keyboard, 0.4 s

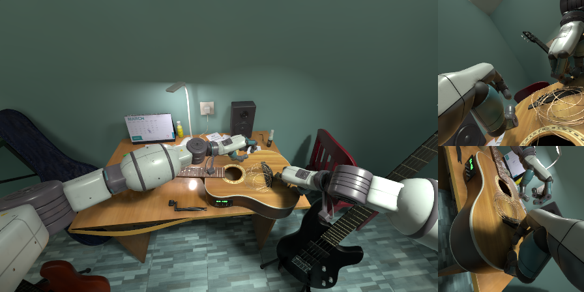R 289 548 394, 20 92 33, -71 -9 70, 5, tips 23 40 132, 27 77 135, 9 54 93. L 140 496 532, 66 71 25, -66 71 -25, 5, tips 24 -40 133, 27 -76 135, 8 -54 93. Base. Head -6 40. Camera 636, 0 64 76, 100 0 0

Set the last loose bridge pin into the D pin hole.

R> x5 thumb 1 5 0 index 0 -5 0 L> x1
